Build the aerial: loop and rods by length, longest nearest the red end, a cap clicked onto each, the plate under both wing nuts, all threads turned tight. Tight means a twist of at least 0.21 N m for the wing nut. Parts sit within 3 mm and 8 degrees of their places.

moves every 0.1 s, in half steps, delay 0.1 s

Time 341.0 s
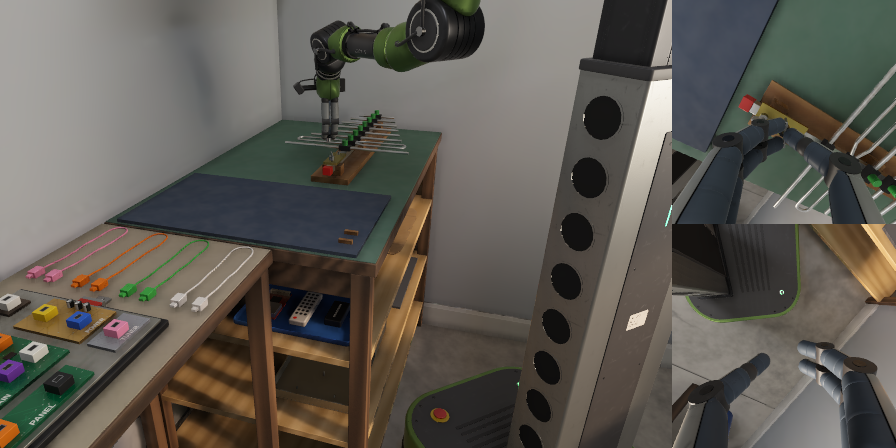C526 R652653521495599512459488590030t500476646i512523647m488523647e665521493 L495592569500600500484500599000t500508645i512493646m488493646e547524482

B527446551
B529444554
B531442555
B531442556
B530443554
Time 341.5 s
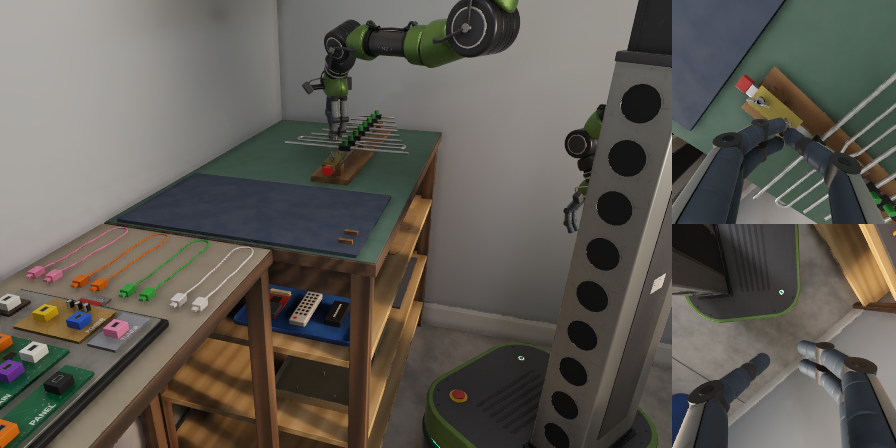C526 R662654555493599510442488581030t500476646i512523647m488523647e680521529 L499592572500600500466500594000t500508645i512493646m488493646e566524496

B528447551
B525452546
B521458540
B517466532
B512475524
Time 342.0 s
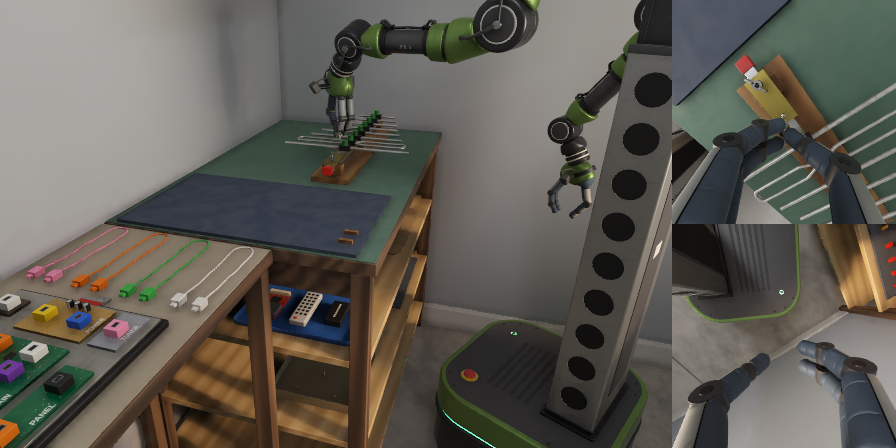C526 R665654589491599508428488569030t500476646i512523647m488523647e687521566 L501592576500600500449500586000t500508645i512493646m488493646e581524512

L500500494t500496499i500506498m500506498 B507485515
hold
hold
hold
hold
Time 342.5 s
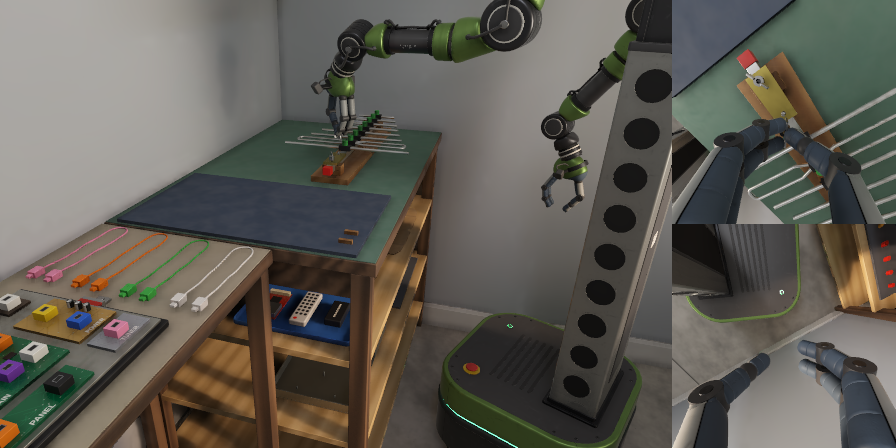C526 R665654597491599508425488565030t500476646i512523647m488523647e688521576 L502592576500600500445500583000t500509646i512494647m488494646e584524517

hold
hold
hold
hold
hold
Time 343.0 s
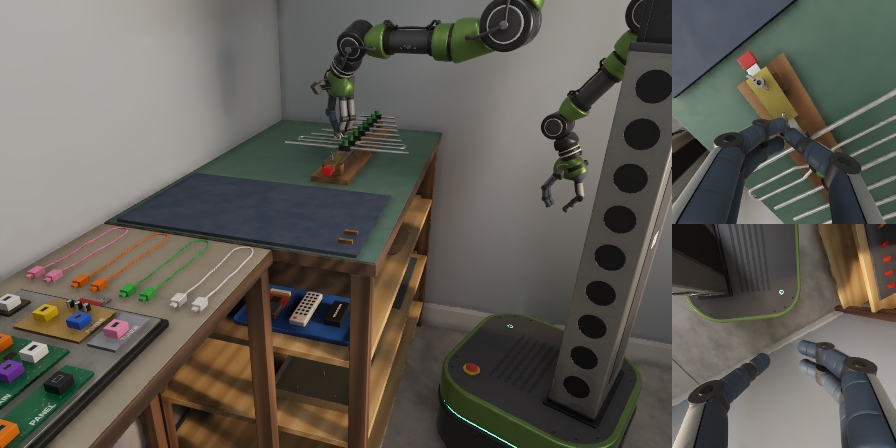C526 R664654597491599508425488565030t500476646i512523647m488523647e688521576 L502592576500600500445500584000t500509646i512494647m488494646e584524517

L501500496
L503510495
L505522495500502500500
L507530496
L505530497
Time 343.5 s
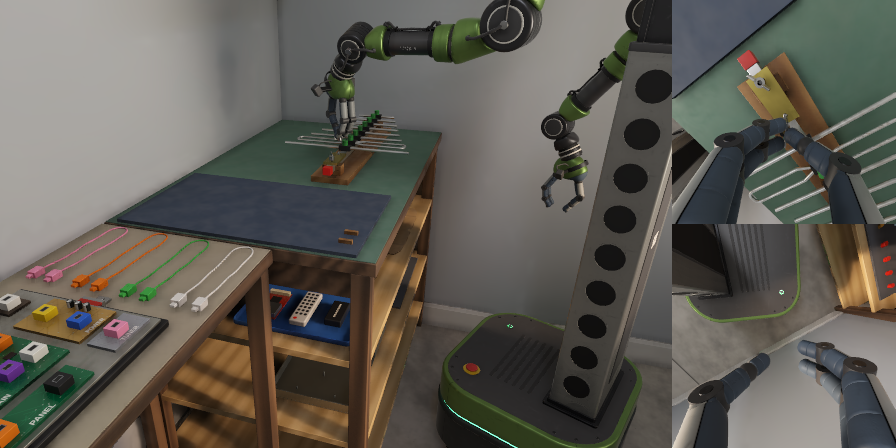C526 R664654597491599508425488565030t500476646i512523647m488523647e688521576 L502594575500600500445500584000t500509646i512494647m488494646e584524517

L502520499
hold
hold
hold
L501500498503500503500
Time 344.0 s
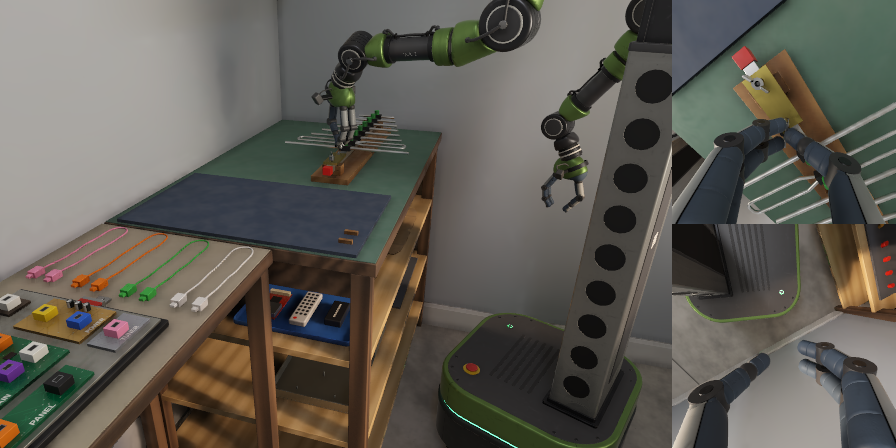C526 R664654597491599508425488565030t500476646i512523647m488523647e688521576 L502598575500600500446500584000t500509646i512494647m488494646e584524517

L499502498507500506500
L499504496508500508500
L499506496508500508500
L501510496
L501512498503500503500
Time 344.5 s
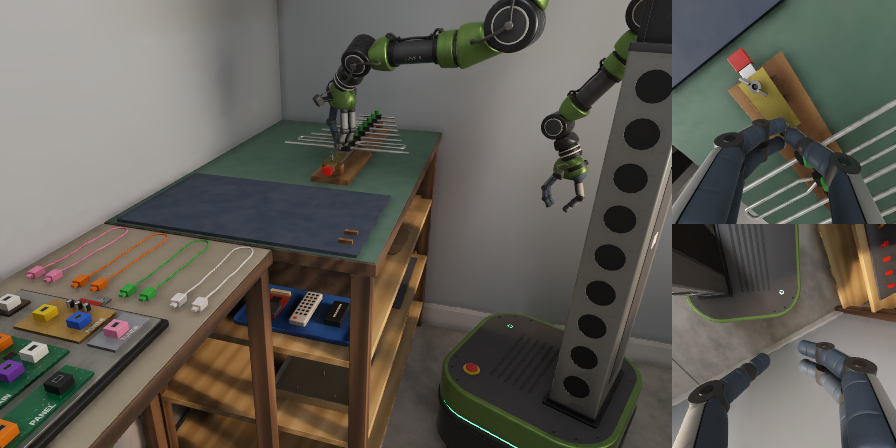C526 R664654597491599508425488565030t500476646i512523647m488523647e688521576 L502599575496600505446494584000t500509646i512494647m488494646e586524516

L500510500
L500508500
L502506501
L502504501
hold
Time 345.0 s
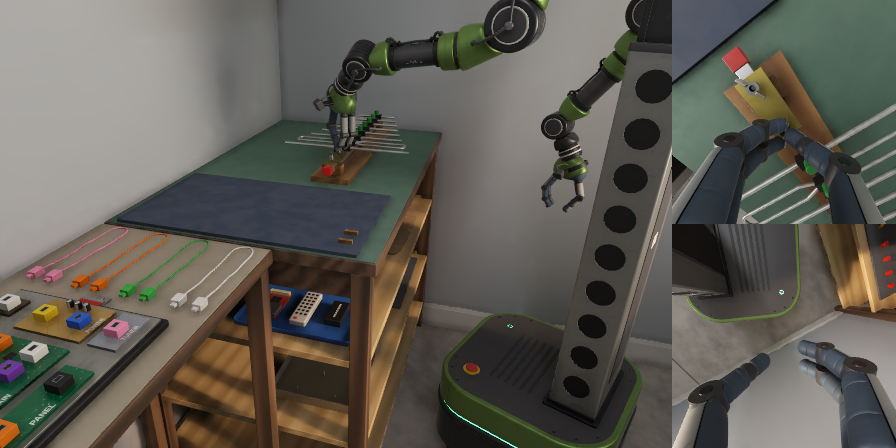C526 R664654597491599508425488565030t500476646i512523647m488523647e688521576 L501602575495600505446493584000t500509646i512494647m488494646e586524516

L501500498
hold
hold
hold
hold
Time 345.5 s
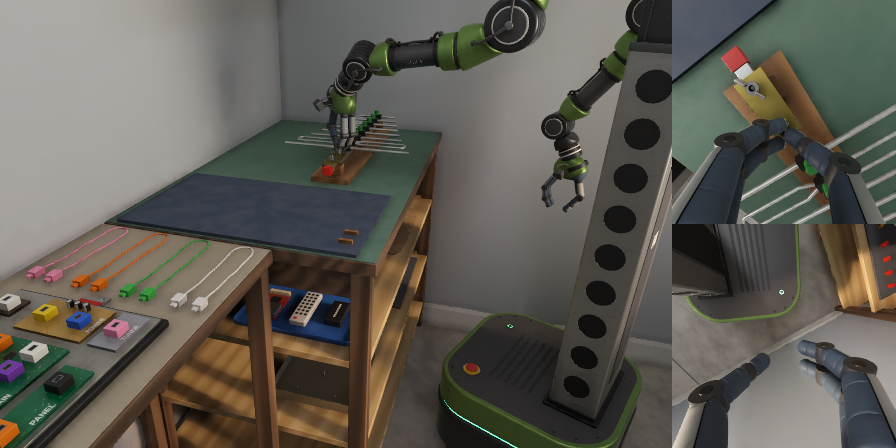C526 R664654597491599508425488565030t500476646i512523647m488523647e688521576 L501602575495600506446493584000t500509646i512494647m488494646e586524516

L500500500493516496500
L498500501487536493500t500493497i500506497
L498500501487564493500t500492497
L498500499493588496500
L499502498497612497500i500508496
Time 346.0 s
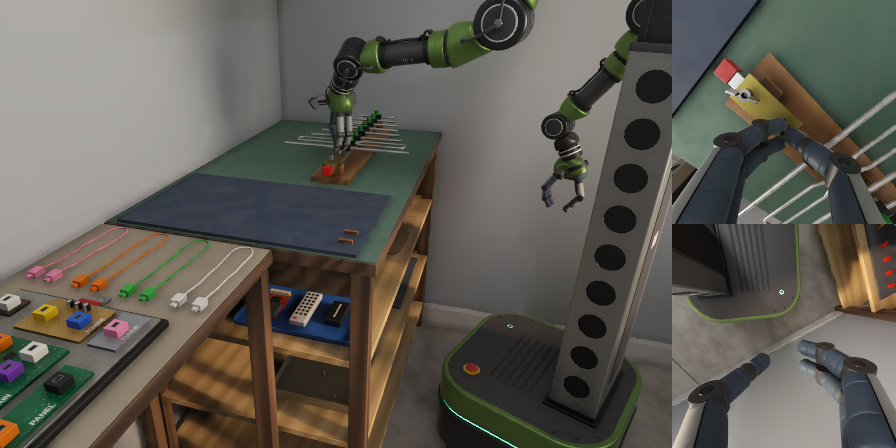C526 R664654597491599508425488565030t500476646i512523647m488523647e688521576 L501602575499600500469500595000t500509645i512493647m488494646e581523518

L499502498498628499500
L499502498500636500500
L498502499501638498500
L498502499499638498500
L498502499499638498500
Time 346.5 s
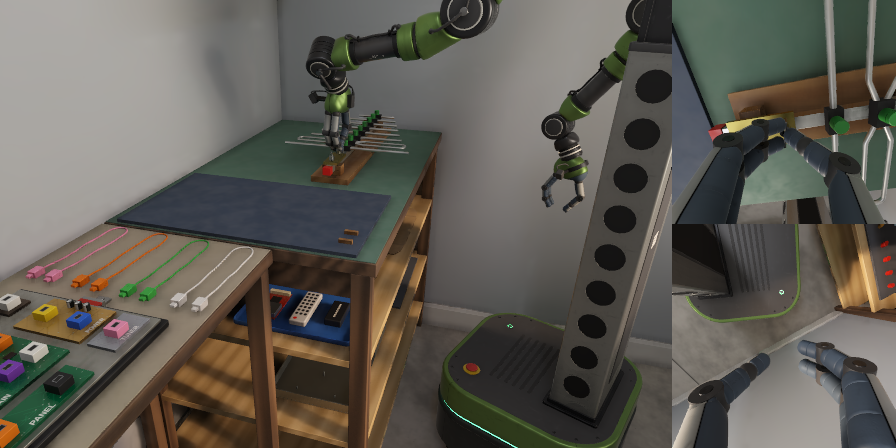C526 R664654597491599508425488565030t500476646i512523647m488523647e688521576 L501602575499600500564501577000t500509645i512493647m488494646e565518525

L500502500498638499500
L500502500498638499500
L502502501498638499500
L502502501498638499500
L502502501498640499500
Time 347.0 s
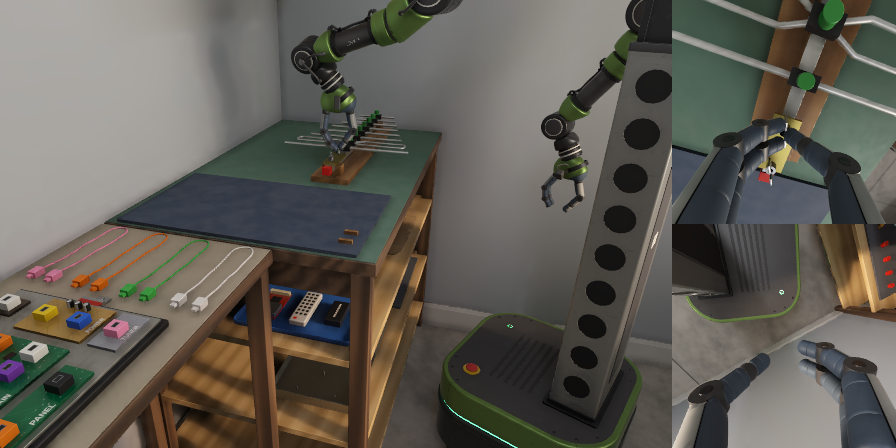C526 R664654597491599508425488565030t500476646i512523647m488523647e688521576 L500602575499600501598501481000t500508645i512493647m488494646e550508537

L502502499498640501500
L502502499498640501500
L504502499498638501500
L504502499498638501500
L502502499499638502500
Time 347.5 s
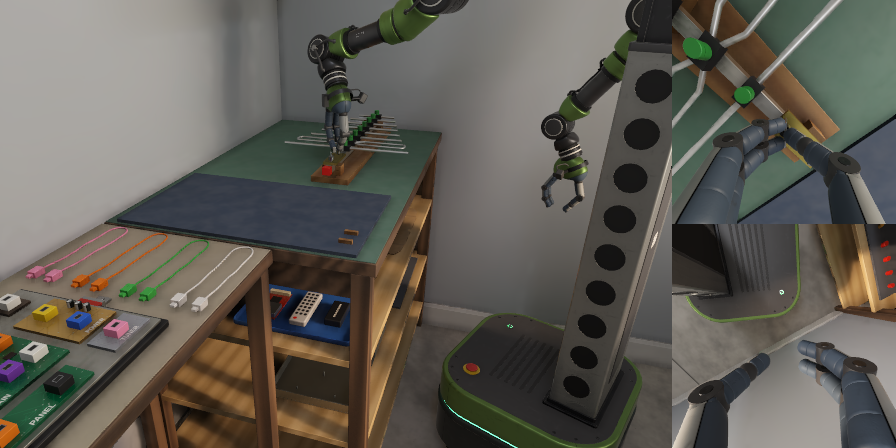C526 R664654597491599508425488565030t500476646i512523647m488523647e688521576 L501602576501600501530500405000t500508645i512493647m488494646e554508543

L502502499499628502500
L502502499499616502500
L502502499499590504500
L502502499499566502500t500495498i500506497m500504498
L502502499499538502500t500498499i500502499m500501499
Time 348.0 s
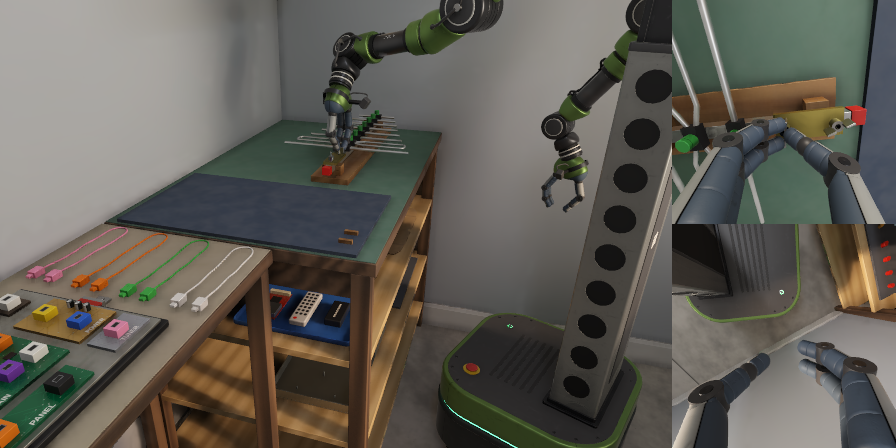C526 R664654597491599508425488565030t500476646i512523647m488523647e688521576 L501602575500600499446500416000t500508645i512493647m488494646e569517535

L502500499t500501500i500499500m500499500
L502488499501498502500t500502500i500498500m500498500
L501478498501480502500t500504500i500497500m500496500
L500474500502454501500t500503500i500497500
L500478500502428501500i500497500m500496500
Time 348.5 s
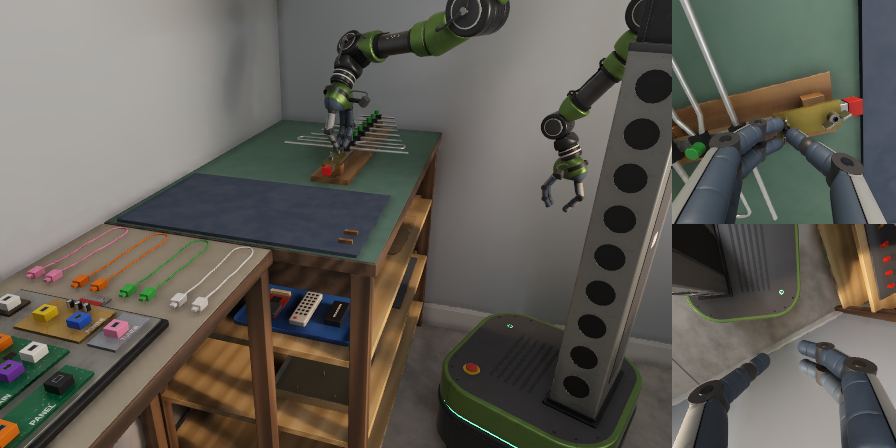C526 R664654597491599508425488565030t500476646i512523647m488523647e688521576 L501600575500600500443499418003t500511645i512491647m488492646e572519533

L500486500500404500500
L498492499500386500500
L498494499500376500500
L499496498500372500500
L499498496501372498500
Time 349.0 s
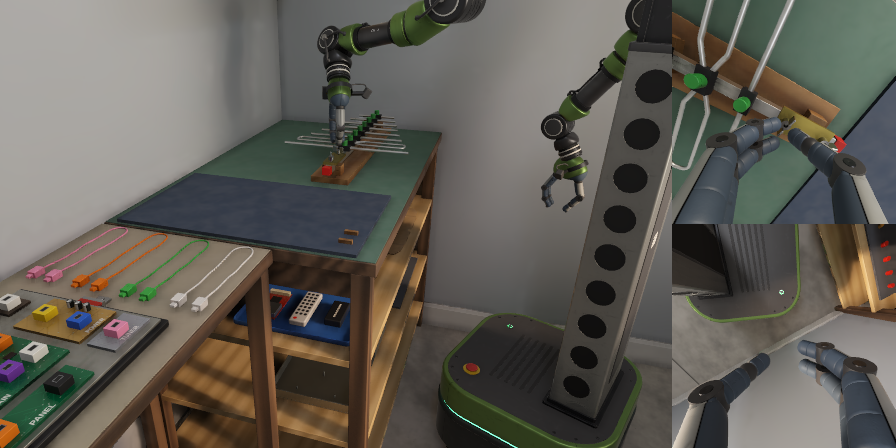C526 R664654597491599508425488565030t500476646i512523647m488523647e688521576 L501598576499600500520500402007t500513645i512488647m488488646e561513540

L499498496501372498500
L499496496501372498500
L501498496500372500500
L501498496500372500500
L503498497500372500500
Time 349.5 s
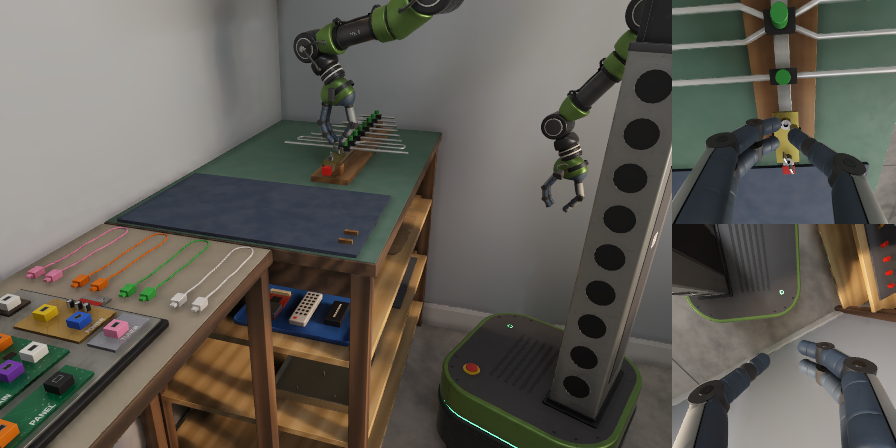C526 R664654597491599508425488565030t500476646i512523647m488523647e688521576 L500598575499600500593501464007t500513645i512488647m488488646e552508539

L501498496502372499500
L503498495502374499500
L503498497502382501500
L505498497502396501500
L505498497502418501500
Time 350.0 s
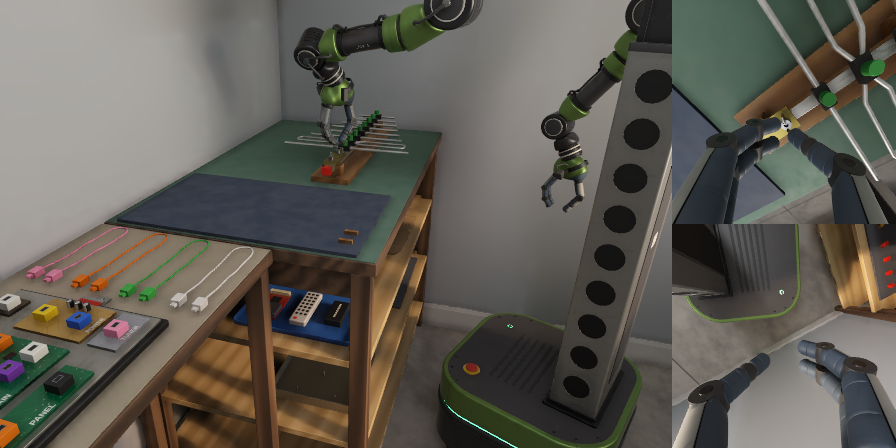C526 R664654597491599508425488565030t500476646i512523647m488523647e688521576 L500597575500600499582501557007t500513645i512488647m488488646e558515529

L504498499502440501500
L502500499500466500500
L502500499
hold
hold
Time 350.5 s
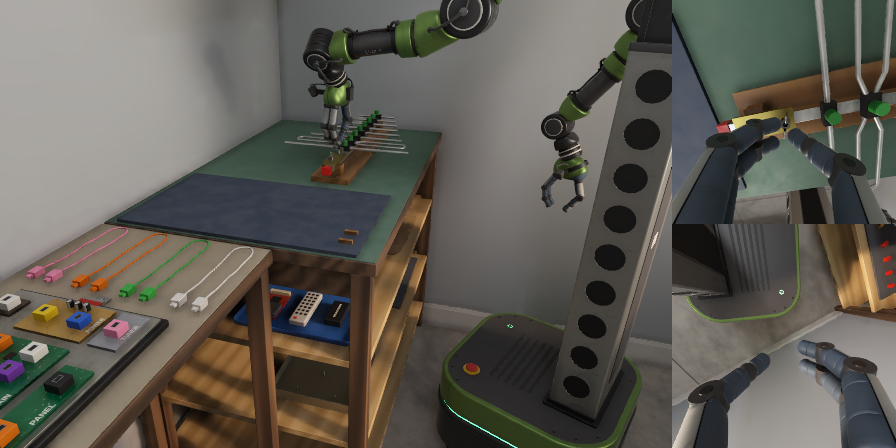C526 R664654597491599508425488565030t500476646i512523647m488523647e688521576 L501597575500600500558500582007t500513645i512488647m488488646e565518525

L500510500
L500520500502498501500
L500522500
L500518500t500496500i500505500m500504500
L502512501t500495500
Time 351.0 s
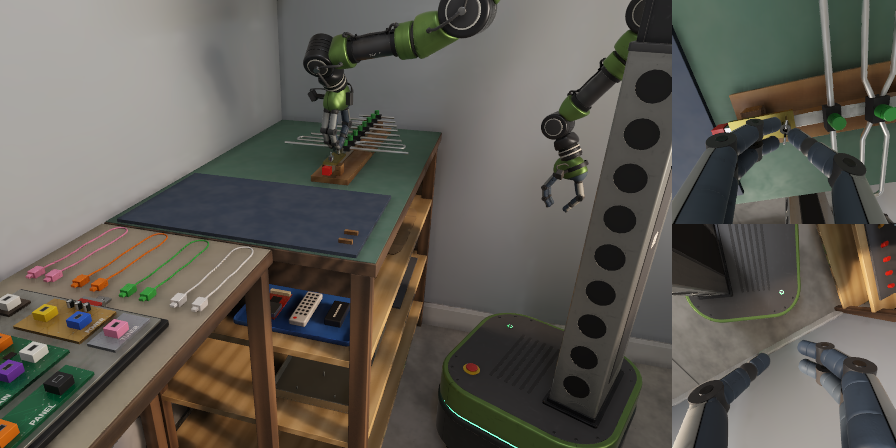C526 R664654597491599508425488565030t500476646i512523647m488523647e688521576 L500601575500600500557500582007t500513645i512488647m488488646e565518525

Lt500495500i500505500m500504500
Lt500501500i500505500m500505500
L502500499500504500500t500498499i500502499m500501500
L501500498500516500500t500495498i500504498m500502499
L500500500500532500500t500491497i500505497m500504498
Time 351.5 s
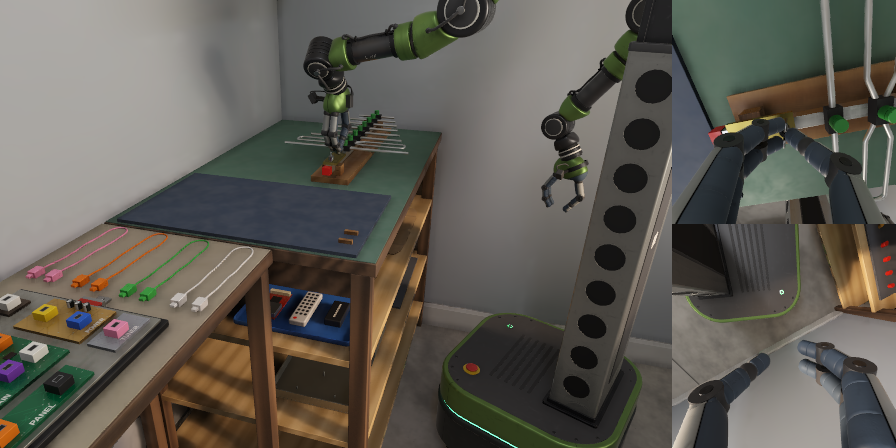C526 R664654597491599508425488565030t500476646i512523647m488523647e688521576 L500602575500600500558500581000t500510645i512493647m488493647e564518525

L500500500500556500500t500492497
L500500500499580502500i500507497
L500500500499602502500m500503498
L500500500498616499500t500492496i500509496m500504498
L500500500498624499500
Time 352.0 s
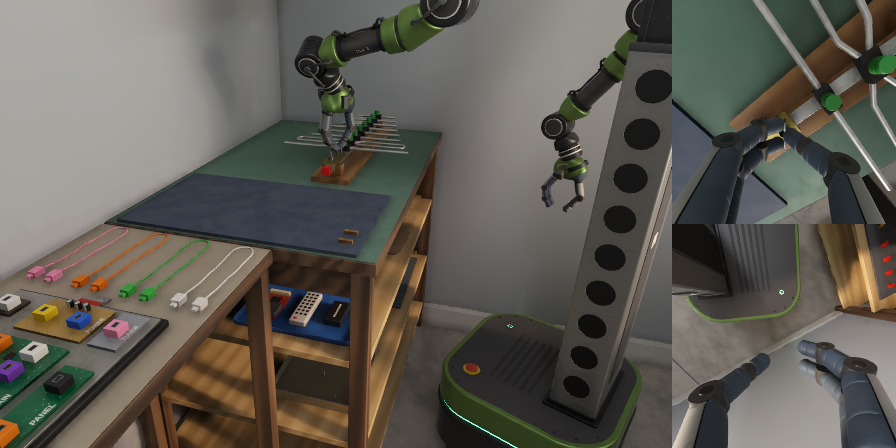C526 R664654597491599508425488565030t500476646i512523647m488523647e688521576 L500602575499600501592501539000t500508645i512492647m488494646e556514530

L500500500498626499500
L502498501498626499500
L502498501498626499500
L502498501498626499500
L502498501499626502500
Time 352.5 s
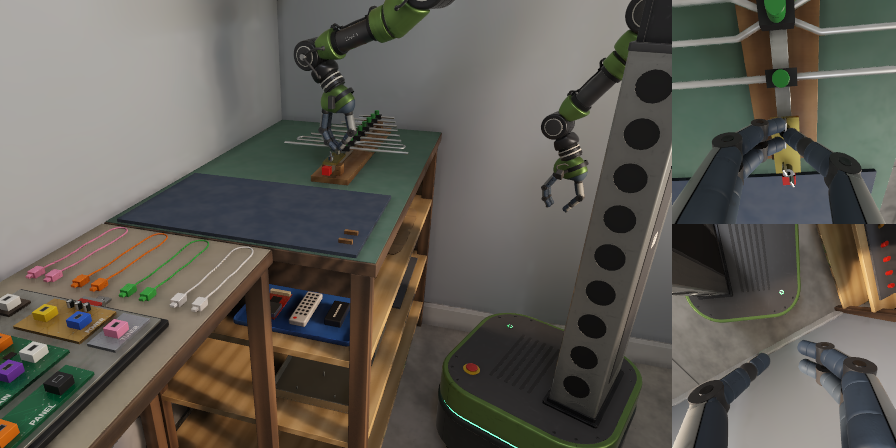C526 R664654597491599508425488565030t500476646i512523647m488523647e688521576 L500602576500600501584500445000t500508645i512493646m488494646e549506541

L502498501499626502500
L502500501499626502500
L502500501498626501500
L502498501499626502500
L502498501499616502500
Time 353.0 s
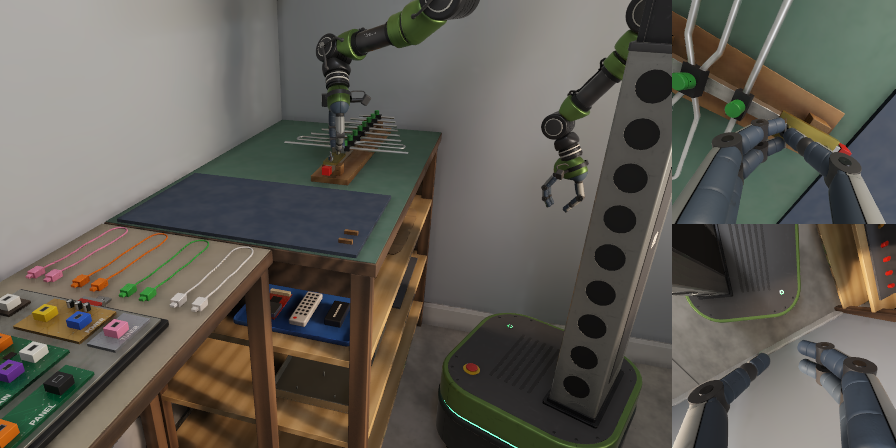C526 R664654597491599508425488565030t500476646i512523647m488523647e688521576 L501602576500600500501500400000t500508645i512493646m488494646e559511542

L502498501499604502500
L502498501499582502500
L502498501499558502500t500494498i500506498m500502499
L500498500499534502500t500498499i500502499m500501499
Lt500501500i500499500m500499500
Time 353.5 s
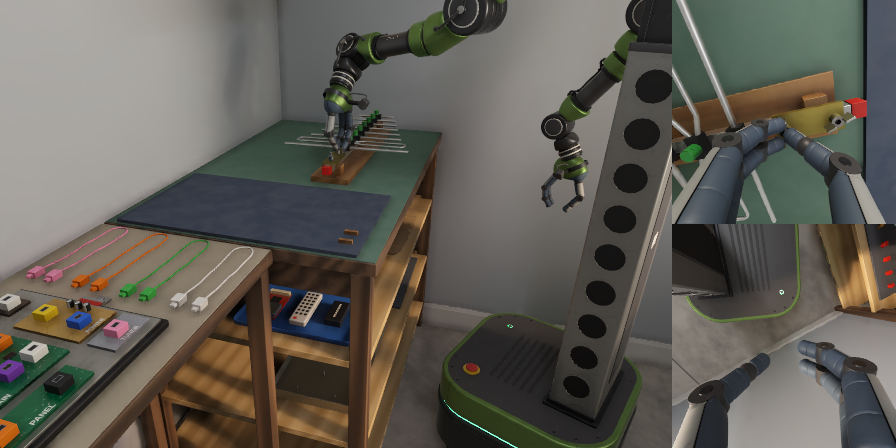C526 R664654597491599508425488565030t500476646i512523647m488523647e688521576 L501602576500600500439500421000t500508645i512493647m488494646e570518534

L500486500502496501500t500502500i500498500m500498500
L501476498502478501500t500503500i500497500m500497500
L501474498502452501500
L501480498500428500500m500497501
L500486500500404500500i500498500m500497501
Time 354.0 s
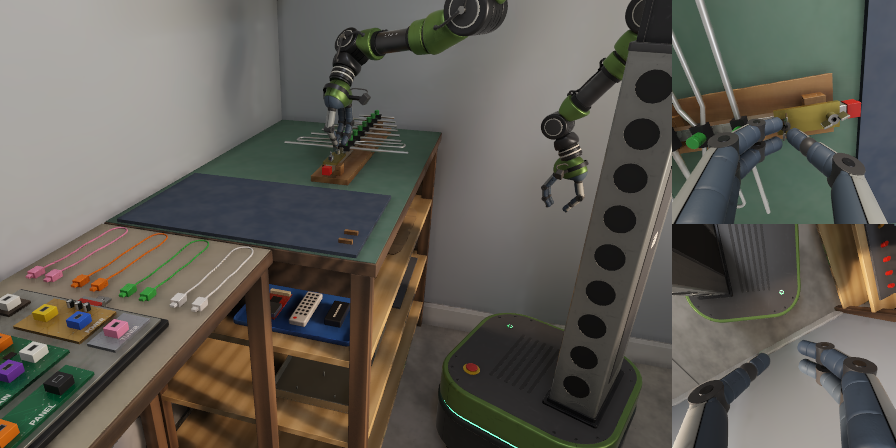C526 R664654597491599508425488565030t500476646i512523647m488523647e688521576 L501599576500600501451500413004t500512645i512489647m488491646e571518534

L500492500501386498500
L501496498501376498500t500501500
L501498496501372498500m500499500
L499498496499372498500
L499496496501372498500m500499500
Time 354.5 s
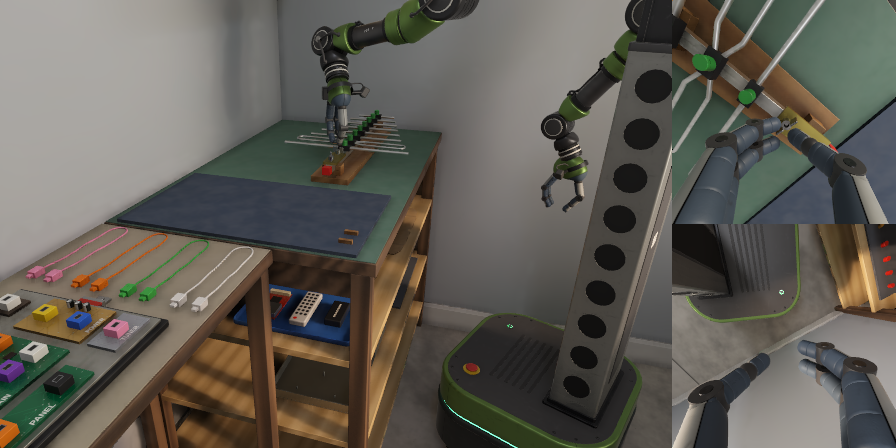C526 R664654597491599508425488565030t500476646i512523647m488523647e688521576 L501598576499600501539501408007t500513645i512488647m488489646e558511541

L499496496501372498500
L501498496500372500500
L501498496500372500500
L501498496501372498500
L501498496502370499500
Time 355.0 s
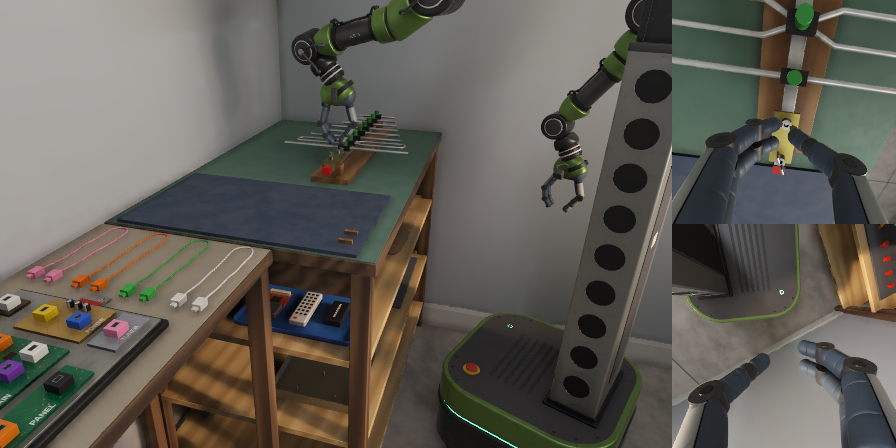C526 R664654597491599508425488565030t500476646i512523647m488523647e688521576 L500597576499600500599501483008t500513645i512488647m488488646e552509538

L503498497502372499500
L505498497502382499500
L505498497502394499500
L505498497500418500500
L504498499500440500500
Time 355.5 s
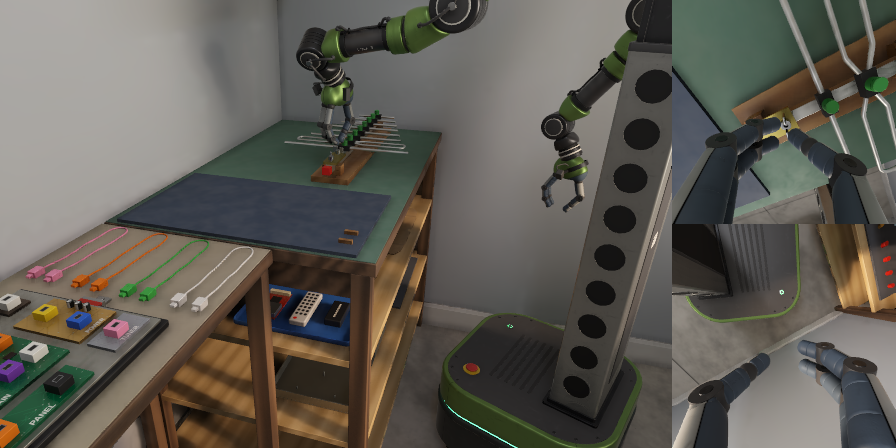C526 R664654597491599508425488565030t500476646i512523647m488523647e688521576 L500597575500600500573500568008t500513645i512488647m488488646e561516527

L502498499500466500500
hold
hold
hold
L502510501501498502500
L502522501501494502500
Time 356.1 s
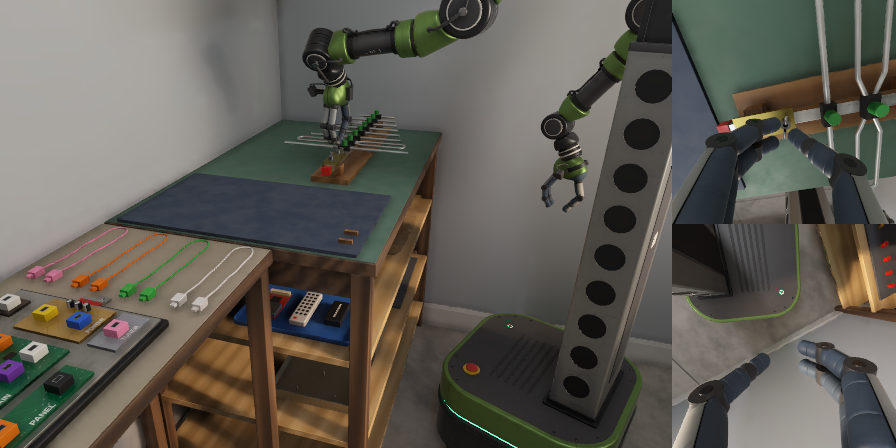C526 R664654597491599508425488565030t500476646i512523647m488523647e688521576 L500597575500600500557500582008t500513645i512488647m488488646e565518525

L502526501
L502520501t500497500i500505500m500504500
L500512500500500500500t500496500m500505500
Li500505500
Lt500496500i500505500m500505500
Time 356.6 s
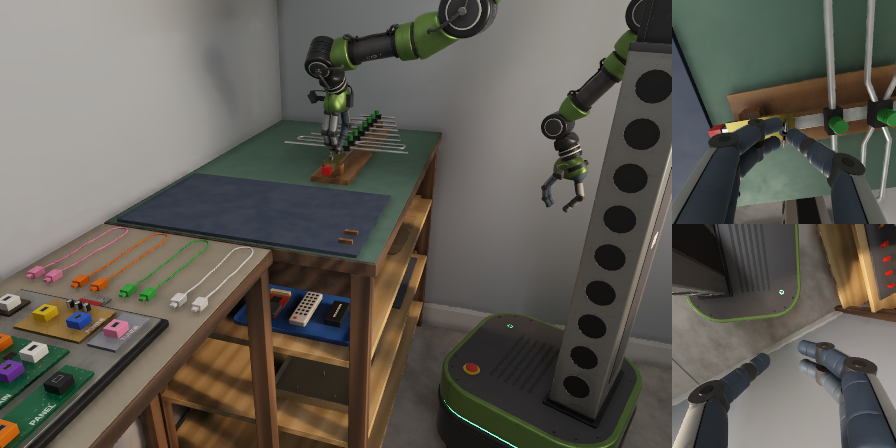C526 R664654597491599508425488565030t500476646i512523647m488523647e688521576 L500602575499600500555500583003t500511645i512491647m488491647e565518525

L502500499500502500500t500499499i500502499m500501499
L502500499500514500500t500496498i500504498m500503498
L502500499500532500500t500495497i500504497m500503498
L500498500500558500500t500494498i500505498m500504499
L500498500500582500500m500503499
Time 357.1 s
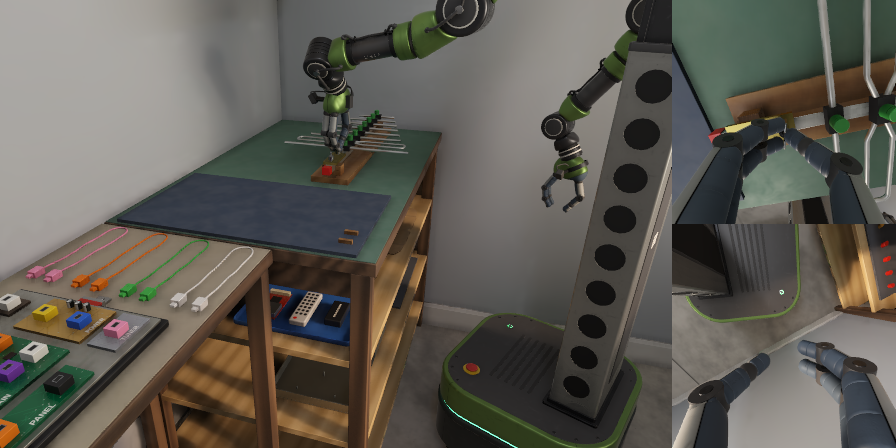C526 R664654597491599508425488565030t500476646i512523647m488523647e688521576 L500602575499600500562500579000t500509645i512493647m488493646e563517526

L500498500498602499500i500506497
L502500501498616501500t500494498i500507497
L502500501498624501500t500493497i500508497
L502500501498626499500m500503499
L500500500498628499500
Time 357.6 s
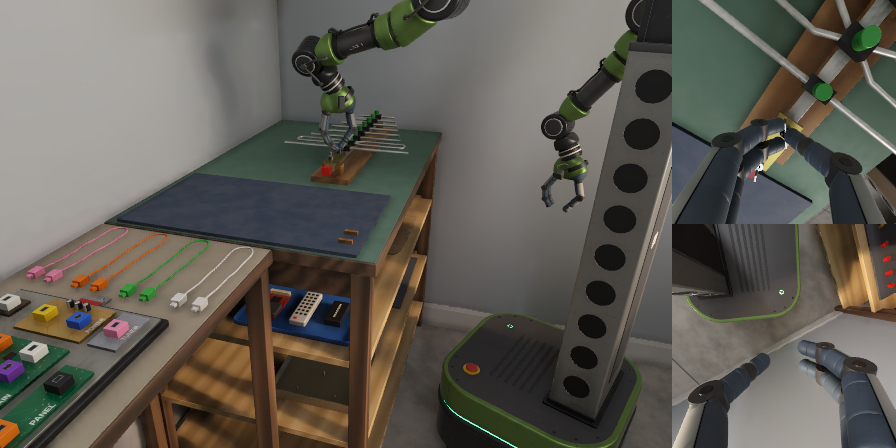C526 R664654597491599508425488565030t500476646i512523647m488523647e688521576 L500602576499600500599501513000t500509645i512493647m488495646e552510535

L500498500498628499500
L502498501498628499500
L502500501498626501500
L502500501499626502500
L502500501499626502500
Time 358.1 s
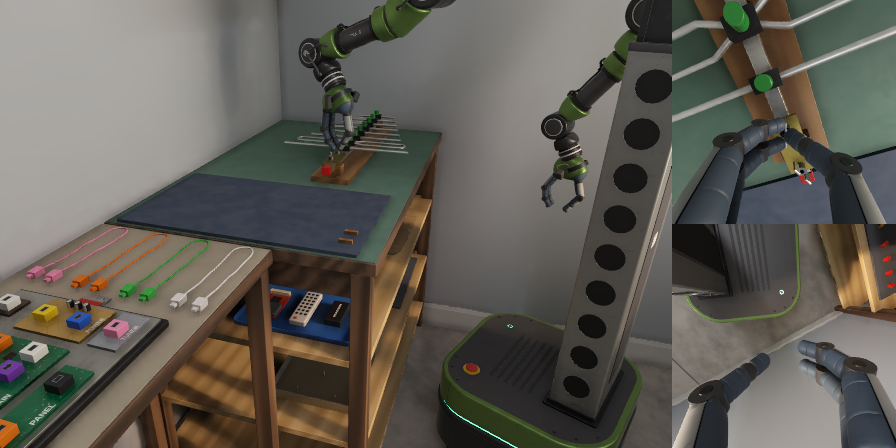C526 R664654597491599508425488565030t500476646i512523647m488523647e688521576 L500602576500600501565501424000t500509645i512493647m488495646e551506544

L502500501499628502500
L502500501499626502500
L500500500499618502500
L500500500499604502500
L500500500499582502500
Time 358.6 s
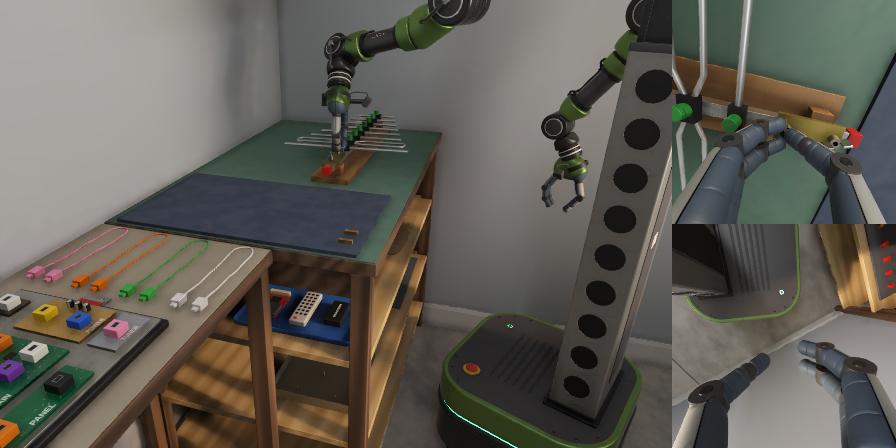C526 R664654597491599508425488565030t500476646i512523647m488523647e688521576 L501602576501600501474501403000t500509645i512493647m488495646e564515539

L502500499499560502500t500495498i500506497m500502499
L500500500501534502500t500498499i500502499m500501500
L500498500t500501500i500499500m500499500
L500488500501494502500t500502500i500498500m500498500
L500476500500478500500t500503500i500497500m500497500
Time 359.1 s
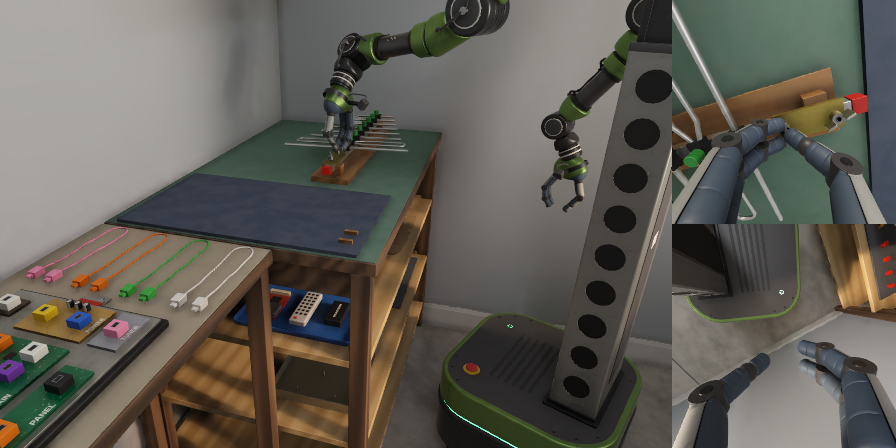C526 R664654597491599508425488565030t500476646i512523647m488523647e688521576 L501602576500600500436500424000t500510645i512492647m488495646e571519533

L502474501500454500500m500497500
L500478500500430500500t500501500i500497500m500496500
L501486498500402500500
L501492498501384498500m500497501
L501496498501374498500t500501501
